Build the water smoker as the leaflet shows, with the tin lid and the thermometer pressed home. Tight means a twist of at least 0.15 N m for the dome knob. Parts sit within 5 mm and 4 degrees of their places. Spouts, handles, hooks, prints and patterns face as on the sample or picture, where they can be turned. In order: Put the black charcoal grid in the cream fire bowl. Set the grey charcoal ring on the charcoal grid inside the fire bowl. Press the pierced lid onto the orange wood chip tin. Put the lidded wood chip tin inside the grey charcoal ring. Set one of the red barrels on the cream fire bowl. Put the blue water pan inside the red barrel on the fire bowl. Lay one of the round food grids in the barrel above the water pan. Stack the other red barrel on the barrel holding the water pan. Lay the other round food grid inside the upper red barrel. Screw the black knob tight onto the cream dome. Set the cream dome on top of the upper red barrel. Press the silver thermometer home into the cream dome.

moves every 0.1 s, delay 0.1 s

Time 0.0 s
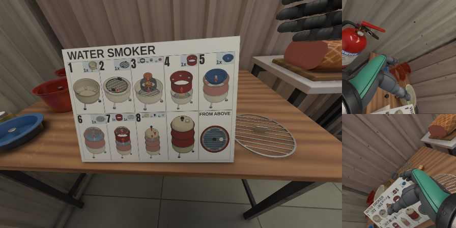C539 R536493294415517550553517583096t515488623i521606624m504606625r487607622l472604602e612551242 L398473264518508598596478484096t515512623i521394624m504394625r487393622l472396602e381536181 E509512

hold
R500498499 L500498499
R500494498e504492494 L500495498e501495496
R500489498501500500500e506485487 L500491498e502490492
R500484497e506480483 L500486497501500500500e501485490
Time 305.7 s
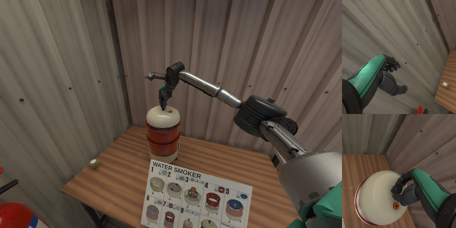C528 R492563397499600499463501593022t517529624i522567625m506564625r490543556l478542551e563535320 L376517322479592531549538421058t515490624i521417625m504417626r487416622l473414609e381544231 E477526

hold
hold
hold
R500499498501498500500
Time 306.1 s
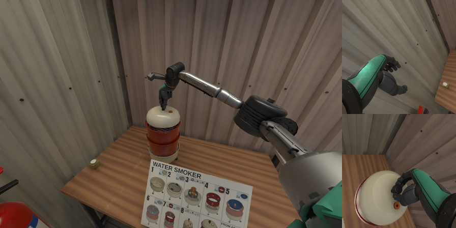C528 R492563398499600499463501593022t516529624i523567625m506565625r490543556l478542551e563535320 L376517322479592531549538421058t515490624i521417625m504417626r487416622l473414609e381544231 E477526

R501503498501496499500
R501505499501496499500
R501505499501497500500t502538482i498477491
R500507498
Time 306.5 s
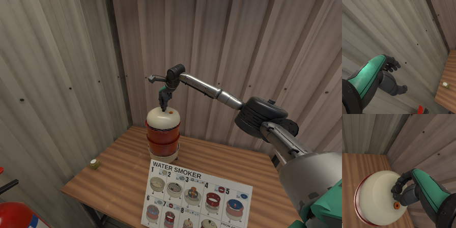C528 R493566398500600500459501591022t516529624i523567625m506565625r490543556l478542551e564537320 L376517322479592531549538421058t515490624i521417625m504417626r487416622l473414609e381544231 E477526

R500508498500499500500
R500508499
R502509500
R503508502
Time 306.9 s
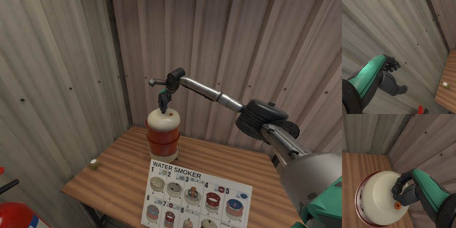C528 R492568397500600501457499590022t515529624i524567625m506564624r490543556l478542551e565538321 L376517322479592532549538422058t515490624i521417625m504417626r487416622l473414609e381544232 E477526

hold
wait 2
R503504502
R503501502
R503498502
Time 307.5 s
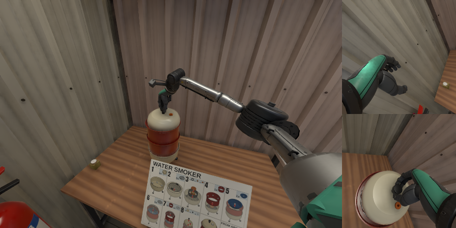C528 R492569398500600501457499590022t515528624i524566625m506564624r490543556l478542551e565538321 L376517322479592532549538422058t515490624i521417625m504417626r487416622l473414609e381544232 E477526

R503495501i497479492m499486495
R502494500
hold
hold
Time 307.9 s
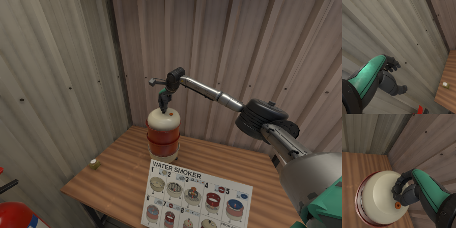C528 R492568397500600500457500590022t514529624i523566625m506564624r490543556l478542551e565538320 L376517322479592531549538421058t515490624i521417625m504417626r487416622l473414609e381544231 E477526

R502494500497503502500
R503492501495505503500
R503492500494505503500
R501492498495504503500
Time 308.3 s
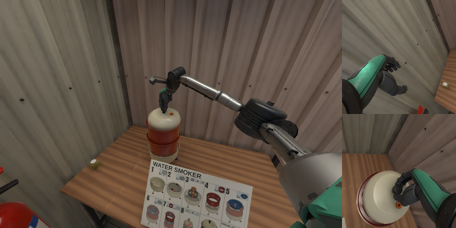C528 R493568398498600496461503592022t513529624i523566625m506565624r490543556l478542551e564537320 L376517322479592531549538421058t515490624i521417625m504417626r487416622l473414609e381544231 E477526

hold
hold
R501492497
Rt507539482
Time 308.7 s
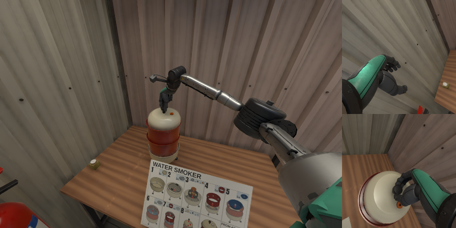C528 R493568397495600493463505593022t512528624i523566625m505565624r490543556l478542551e563537320 L376517322479593531549538421058t515490624i521417625m504417626r487416622l473414609e381544231 E477526

hold
hold
R500493497499500500500 L508504501501503500500i500501500
Rt508538482 L517510505502505500500
L526516509502507500500t500499500
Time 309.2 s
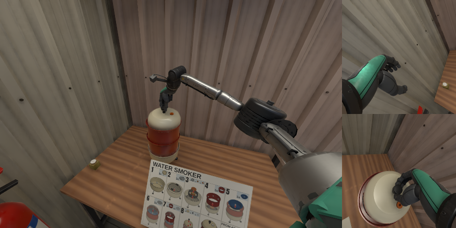C528 R493567397495600493463505593022t512529624i523566625m505565624r490543556l478542551e564537320 L377518322479592532548538421058t515490624i521417625m504417626r487416622l473414609e381545231 E477526

L532520512502510500500
L537523514503511500500
L538524515503511500500
L538524515503512500500
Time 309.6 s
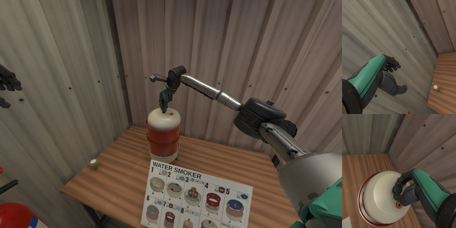C528 R493567397496600493463505593022t513528624i523566625m505564624r490543556l478542551e563537320 L390527328484591538537541416057t515489624i521418625m504417626r487416622l473414609e383551232 E477526

L538524516503512500500
L538524516503512500500
L538524516503512499500e508514505
Rt508539482 L538524515503511499500e508514504
